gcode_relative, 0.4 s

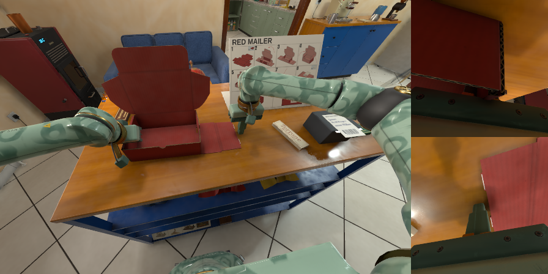R 536 -230 14, 0 -1 -100, 6 100 -1, 0. L 559 182 26, 55 -3 -83, 5 100 -1, 9. Base. Head -11 49. Camera 181 -15 418, 65 -12 -75, -19 -98 0

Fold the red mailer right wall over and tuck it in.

T1 G91 G1 X0.8 Y6.4 Z-3.8 A0.0 B0.0 C0.0 S0.1
T2 G91 G1 X0.0 Y0.0 Z0.0 A0.0 B0.0 C0.0 S0.0
M100 (base) 0.0 -0.1 -0.1
